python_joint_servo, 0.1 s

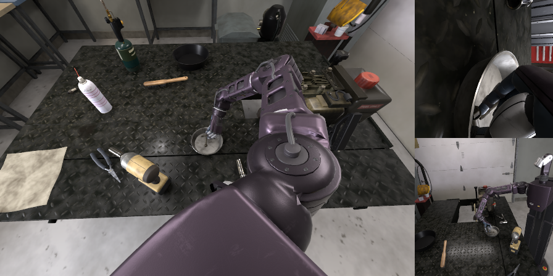R joints 71 64 -121 72 -34 62 -11, 377 -321 18, 40 45 -80, -87 47 -17, 8, tips 13 24 104, 13 54 105, 5 37 63, -8 34 56, -18 33 50. Torso joints 755. Base. Head -44 59. Camera 100 -50 635, 37 -35 -86, -69 -72 0
arm.servo_j([1.247, 1.113, -2.118, 1.258, -0.585, 1.084, -0.189])
arm.gripper.move(0.008)
arm.move_thumb(0.013, 0.024, 0.104)
arm.move_index(0.013, 0.054, 0.105)
arm.move_middle(0.005, 0.037, 0.063)
arm.move_ring(-0.008, 0.034, 0.056)
arm.move_little(-0.018, 0.033, 0.050)
torso.move(0.755)
base.move(0.000, 0.000, 0.000)
head.move(-0.763, 1.030)

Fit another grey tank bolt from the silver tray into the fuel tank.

arm.servo_j([1.241, 1.105, -2.117, 1.240, -0.577, 1.098, -0.193])
arm.gripper.move(0.007)
arm.move_thumb(0.013, 0.027, 0.104)
arm.move_index(0.013, 0.052, 0.105)
arm.move_ring(-0.008, 0.033, 0.055)
arm.move_little(-0.017, 0.033, 0.050)
